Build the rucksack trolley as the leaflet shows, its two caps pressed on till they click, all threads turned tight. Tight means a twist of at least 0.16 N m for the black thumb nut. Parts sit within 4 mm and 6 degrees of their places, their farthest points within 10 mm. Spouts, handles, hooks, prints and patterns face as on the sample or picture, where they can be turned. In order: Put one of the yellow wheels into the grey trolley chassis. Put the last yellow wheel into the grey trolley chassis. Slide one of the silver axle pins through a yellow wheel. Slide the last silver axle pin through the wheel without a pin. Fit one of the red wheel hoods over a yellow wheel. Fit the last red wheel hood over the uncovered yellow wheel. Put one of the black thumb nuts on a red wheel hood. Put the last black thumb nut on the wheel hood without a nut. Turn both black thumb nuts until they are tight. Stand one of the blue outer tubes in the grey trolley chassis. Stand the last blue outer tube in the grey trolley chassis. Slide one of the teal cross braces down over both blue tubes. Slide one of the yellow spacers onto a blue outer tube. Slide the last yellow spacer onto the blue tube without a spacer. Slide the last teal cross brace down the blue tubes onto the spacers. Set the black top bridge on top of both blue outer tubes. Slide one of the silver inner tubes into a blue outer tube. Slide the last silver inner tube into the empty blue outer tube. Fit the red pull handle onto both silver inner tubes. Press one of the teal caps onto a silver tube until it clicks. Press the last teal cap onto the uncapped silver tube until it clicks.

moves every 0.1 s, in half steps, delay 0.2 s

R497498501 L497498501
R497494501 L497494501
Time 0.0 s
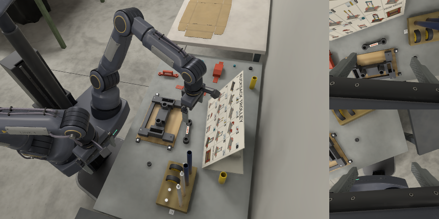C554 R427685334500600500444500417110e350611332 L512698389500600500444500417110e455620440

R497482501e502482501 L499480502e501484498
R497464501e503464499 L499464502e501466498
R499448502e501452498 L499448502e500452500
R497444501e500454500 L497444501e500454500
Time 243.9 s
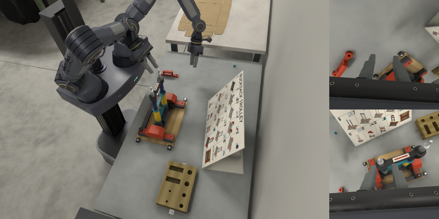C554 R468687444548583470447500415031e422607392 L516744507480591464532471410035e493624550

R453496395504500506500e372486435 L436516524518532509500
R455516394504500506500e373494446 L438516525517532511500
R459530396504500506500e381500460 L439516523517532511500
R462546398e399508469 L439520523516532513500
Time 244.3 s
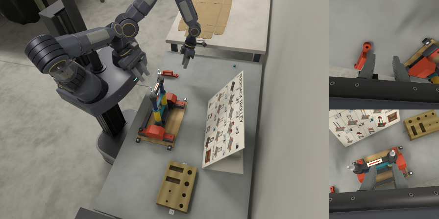C554 R459685424544586473447500415031e396603378 L503748512468593481511484402035e495623544

R467556402503502504500e422516472 L438522525515532514500
R472570409503502504500e449528467 L439530527515532514500
R478580415e474540458 L440536525515532514500
R485588425501500503500e499554445 L452538520512524513500
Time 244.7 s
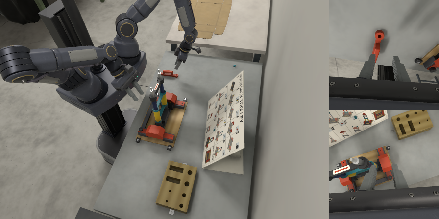C554 R454694406542587474447501415031e382605374 L492752516458591498492494401035e499624540

R490592432e509568437 L463536515508518511500
R492600436e518584430 L479526510
R495600439e514594433 L492510503502504501500
R497600440e507598438
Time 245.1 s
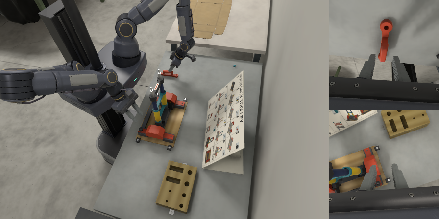C554 R451715389540588475447501415031e380620360 L483760520451586512476500403035e507633532

R498598438498502499500e497598449
R495580444e487578464
R494560454
R495532475
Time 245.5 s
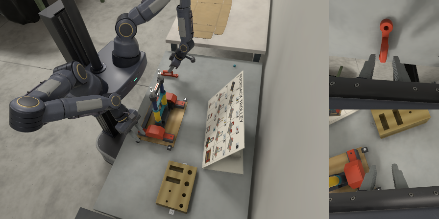C554 R451735377540588475447500415031e379639349 L483760520452587512476500403035e507633532

hold
R498498499
hold
hold
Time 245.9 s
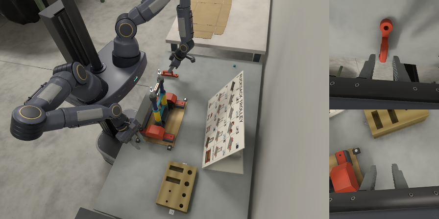C554 R450739374541588474447500416031e378642348 L483760520452587512476500403035e507633532

hold
L499500502
R501500503
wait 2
R498498499
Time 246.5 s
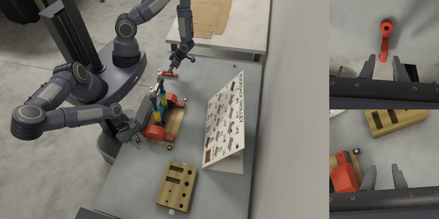C554 R450739374541588474446500416031e378642348 L483760520452587512476500403035e507633532

hold
L492508503
L484524505e511524505
L477536506e516536499
L477538506
L481526506
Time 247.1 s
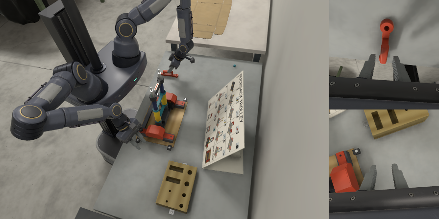C554 R451739374541588474446500416031e378642348 L481763521452587512476500403035e509637532

L489512503
hold
hold
hold
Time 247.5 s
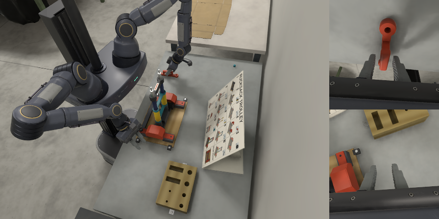C554 R451739374540588474446500416031e378642348 L479768522452587512476500403035e510641531

L500498500500500500465
hold
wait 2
L497500501
hold
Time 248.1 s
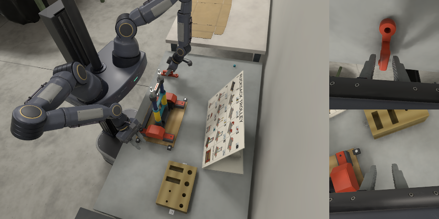C554 R451739374540588474446500416031e378642348 L479768522452587512476500403019e510641531

hold
hold
L498476495
L497450487501496498500
L495422466500486496500
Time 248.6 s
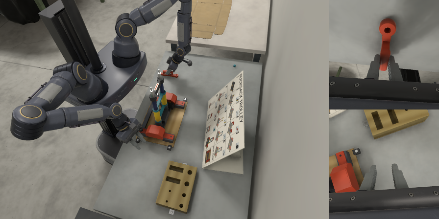C554 R451739374540588474446500416031e378642348 L479768521451587512476500403016e510640531

L491408451501476494500
L491400439502468492500
L491398435502464492500
L491402435499462493500
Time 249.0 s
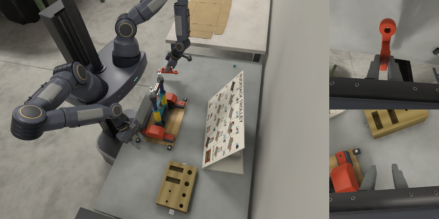C554 R451739374540588474446500416031e378642348 L478754515453588508484501401016e504627531

L492406436498460495500
L492408436498458495500
L491410435500458496500
L491412435499460497500
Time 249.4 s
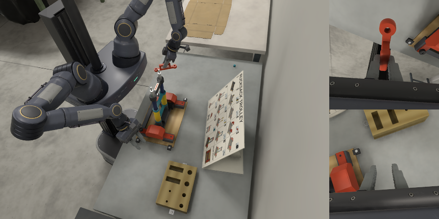C554 R450739374540588474446500416031e378642348 L477734502458591497511502401016e488609531

L492414437496460498500
L492416437496460498500
L492418437498460499500
L491418435497460501500
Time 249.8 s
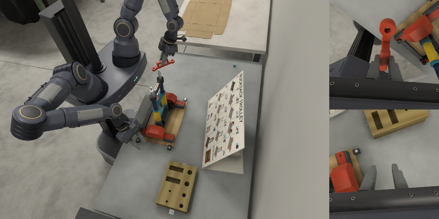C554 R450739374540588474446500416031e378642348 L475714487464592484543501410016e466595533

L492420433496460500500
L490420432495458502500
L489420429495460502500
L489418420494460504500
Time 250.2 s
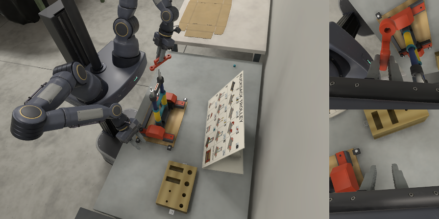C554 R450739374540588474446500416031e378642348 L474699475470592474564499423016e455592535

L490424414494460504500
L493434404493460505500
L494448398493462505500
L496470393492466507500
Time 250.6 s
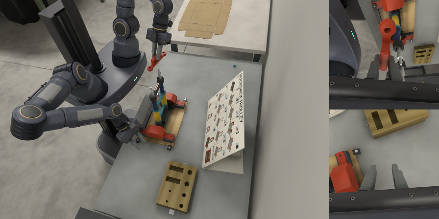C554 R450739374540588474446500416031e378642348 L471681456478590462585498447016e449591537

L499492396491470504500
L499516423494478504500
L499528457496488503500e546508467
L499524484e530506481
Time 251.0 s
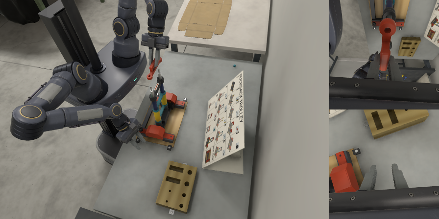C554 R451739373540588474446500416031e378642348 L471676435484587454595500468016e460592529

L501510498498498499500e513504496
Le502500501
hold
hold
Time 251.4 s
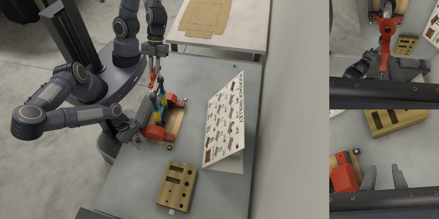C554 R450739374541588474446500416031e378642348 L471680431486586452596500471016e464593527

L498502504500502500500
L498506504500504500500
L498510504
L498514504
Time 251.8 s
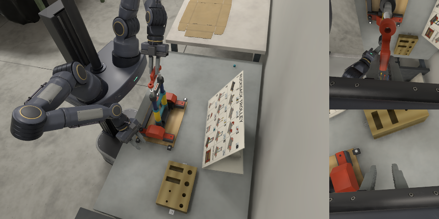C554 R450739374541588474446500416031e378642348 L471681431485586452596500471016e464593527

L499524502
L499532502500498500500
L499534502
L498534504
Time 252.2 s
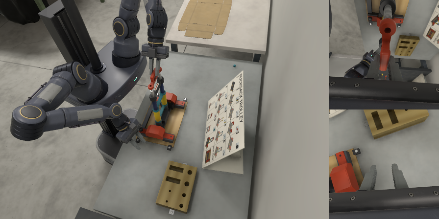C554 R450739374541588474446500416031e378642348 L471684431485587452595500470016e466593525

L498528504
L496524503
hold
L496522503
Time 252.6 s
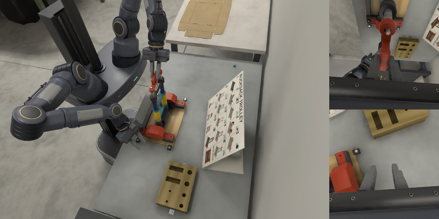C554 R450739374541588474446500416031e378642348 L471687431486587452596499470016e468594524

L496512503
L496502503
L496500503
L496500503
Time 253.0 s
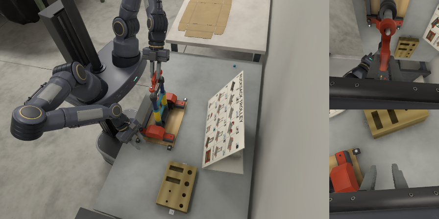C554 R450739374540588474446500416031e378642348 L471687431485587452596500471016e467594524

hold
hold
L499500502500500500513
hold
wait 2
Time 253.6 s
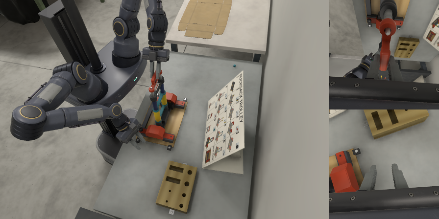C554 R450739374541588474446500416031e378642348 L471687431485587452596500470016e467594524

hold
hold
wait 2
L502478514500500500505
L509458527
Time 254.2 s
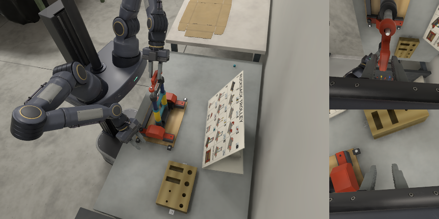C554 R450739374541588474446500416031e378642348 L471687431485587452596500470029e467594524

L526456538501500498500
L544470545504502497500
L570490556506502496500
L589510563509502496500
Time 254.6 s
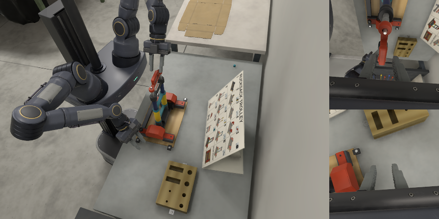C554 R450739374541588474446500416031e378642348 L475681437486587453595499470034e462592529

L596526567512504495500
L597534570514504494500
L589542568515504492500
L586548569515504492500
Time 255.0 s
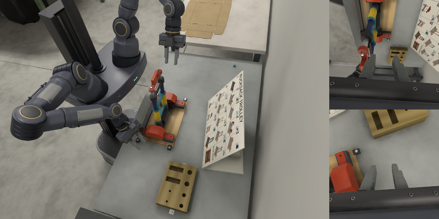C554 R450739374541588474446500416031e378642348 L493683449487590459595499468034e462593531

L584554568513506491500
L582556569513506491500e548524498
L579560570516504490500e551528497
L575562568516504490500
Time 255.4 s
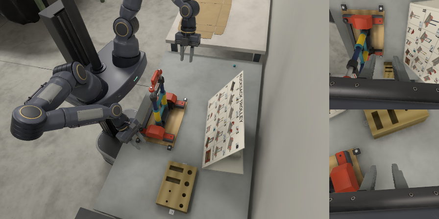C554 R450739374541588474446500416031e378642348 L513695465491595470593497463034e472597530

L575564568516506490500
L576566570518506491500
L575564568518506491500
L574564567518504491500
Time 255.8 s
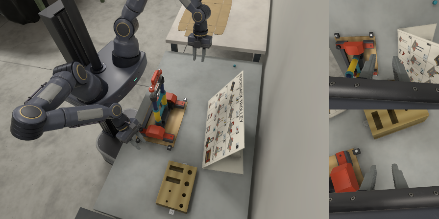C554 R451739374541588474446500416031e378642348 L529708479496598482591496460034e482603529

L573566569516504490500
L572566566516506490500
L575566568518506491500e553554493
L575566568517506493500
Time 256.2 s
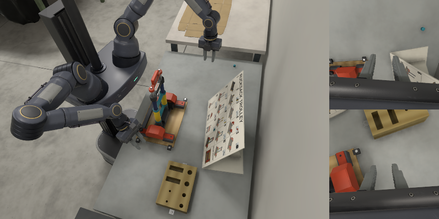C554 R451739374541588474446500416031e378642348 L544722492501600493590496456034e493612527

L575566565515506492500
L576568566515506492500
L576568563516504490500
L576566563515504492500
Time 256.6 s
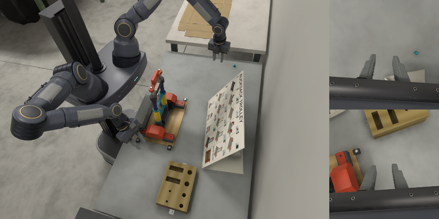C554 R451739374541588474446500416031e378642348 L560736506506600505587497451034e503625525

L574566562515504492500
L574566562514504494500
L573570560514504494500
L571568559513504493500
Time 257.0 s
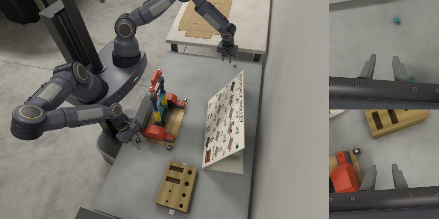C554 R451739374541588474446500416031e378642348 L576751519510598516586499449034e512641523

L559560548507504495500
L544548536505502496500
L524528519
L506508505501500498500
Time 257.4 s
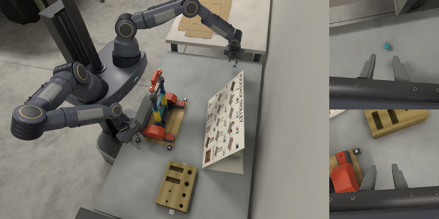C554 R451739374540588474446500416031e378642348 L588764529513597522584500446034e517661523

L500496500
hold
L500500500
L502516501
L503532504
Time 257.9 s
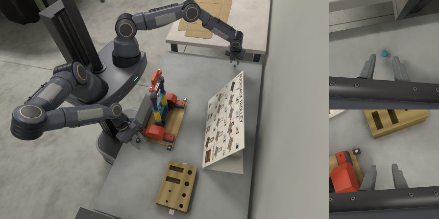C554 R451739374540588474446500416031e378642348 L589765530514597522584500446034e517663523

L504540506
L505534507
L502520505
L499506502
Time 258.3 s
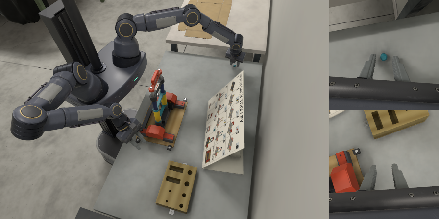C554 R451739374540588474446500416031e378642348 L591772531514597522584500446034e517672522

hold
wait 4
L498496499
hold
hold
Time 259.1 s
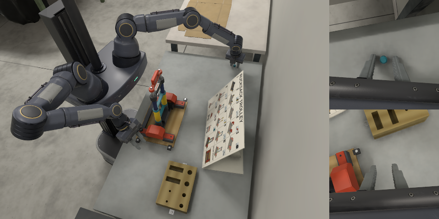C554 R451739374540588474446500416031e378642348 L591773531514597522584500446034e517673522

L497498501
L497498501500500500466
hold
hold
hold
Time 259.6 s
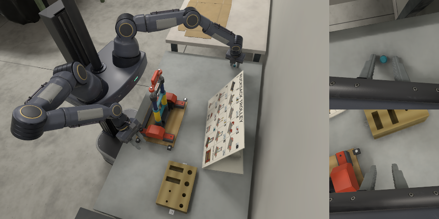C554 R451739374540588474446500416031e378642348 L591773531514597522584500446024e517672522

hold
hold
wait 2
L495470497e499474511
L490442493e495438509
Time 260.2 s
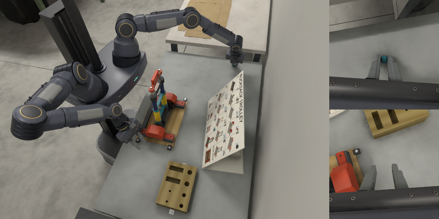C554 R451739374540588474446500416031e378642348 L591773531514597522584500446014e517672522

L475416478e493402501
L454414458501500498500e487386491
L441416445e478382482
L431426438e474394471
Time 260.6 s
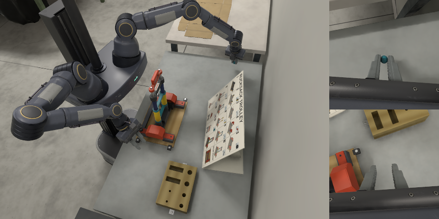C554 R451739374540588474446500416031e378642348 L586759527515596522584499446014e516655523

L426436433500500500500e469404464
L423442431503500499500e465414462
L422446429
L421448426
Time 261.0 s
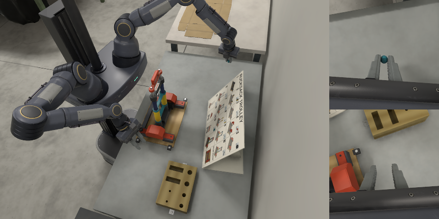C554 R451739374540588474446500416031e378642348 L572746514516596523584499446014e509634517

L422450429500498500500
L422450429
L422450429500500500500
L422448429e457450474
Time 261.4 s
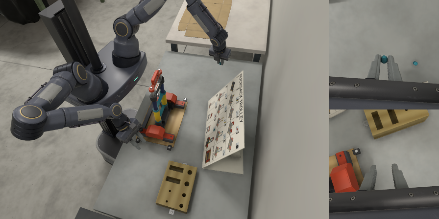C554 R451739374540588474446500416031e378642348 L556735499517596523585498447014e501619509

L424446430503500499500e457454478
L424444430
L425444431500500500500
L426442433
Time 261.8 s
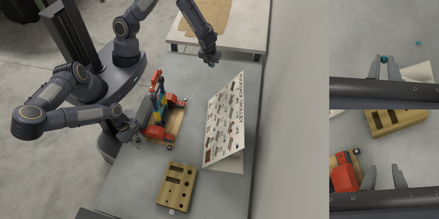C554 R450739374540588474446500416031e378642348 L542726485518595524584498446014e494611505

L428440434
L428436434
L430436435
L432434436
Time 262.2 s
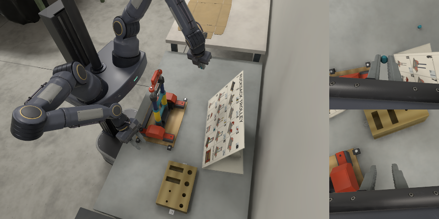C554 R450739374540588474446500416031e378642348 L525712469518595524584498446014e481601501

L430432435
L431432438499500502500
L430432435
L428434434499500502500e479492489
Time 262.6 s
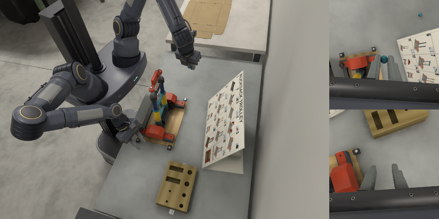C554 R450739374540588474446500416031e378642348 L513700457518595524584498446014e475598500

L427438436
L424442434499500502500
L421448435
L416452430498500504500
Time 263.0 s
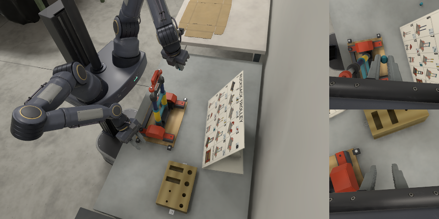C554 R450739373541588474446500416031e378642348 L499687444517596524584498446014e470595498

L414464431
L413480433
L414500436499500502500
L423518445
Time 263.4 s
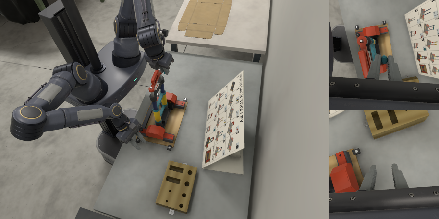C554 R450739373541588474446500416031e378642348 L479678427515596523584499446014e463595488

L447534464
L472540481497500501500
L489530495
hold
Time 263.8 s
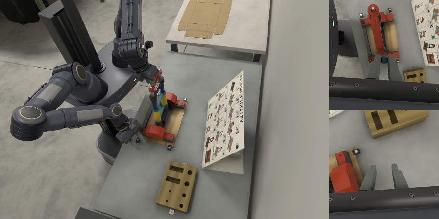C554 R450739373541588474446500416031e378642348 L467684418515596523584500446014e460598478

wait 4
L500498504
hold
L500500504
L500500504
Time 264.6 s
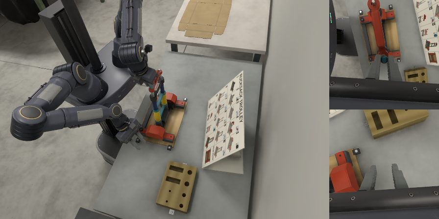C554 R450739373541588474446500416031e378642348 L467685418514596522584500446014e460598478

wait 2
L500502504
L499504506
L499508506
L500512504
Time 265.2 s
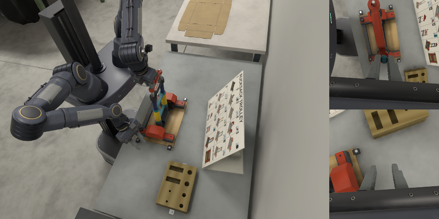C554 R450739373541588474446500416031e378642348 L467686419514596522584500446014e460598478

L500520504
L498524504e510510489
L499522502
L499524502
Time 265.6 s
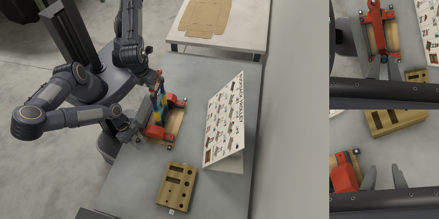C554 R450739373541588474446500416031e378642348 L467689419514596522584500446014e461599477

hold
L500526504
hold
hold
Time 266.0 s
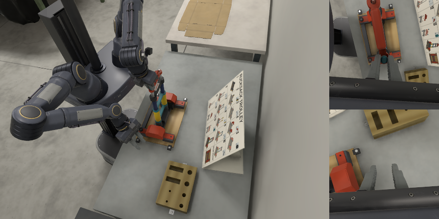C554 R450739374541588474446500416031e378642348 L467689418515596522584499446014e461599476

L501512507
L501500507
L502494505
L500490504
hold
